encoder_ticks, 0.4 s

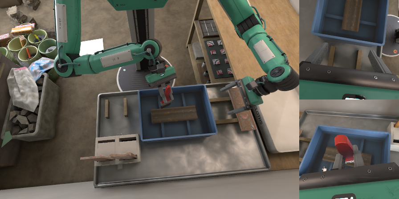R joints 51 13 -74 112 11 -85 62, 559 92 976, 71 26 -66, 35 -94 0, 19. L joints 26 43 -12 92 81 -99 110, 574 353 933, 1 -56 -83, -100 -1 0, 100. Torso joints 698. Base. Camera 815 13 1570, -40 0 -92, 7 100 -3
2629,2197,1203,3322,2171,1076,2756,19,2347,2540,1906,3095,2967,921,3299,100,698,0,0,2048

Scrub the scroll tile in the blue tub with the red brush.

2584,2208,1170,3280,2116,1144,2775,0,2349,2551,1903,3089,2979,924,3293,100,698,0,0,2048
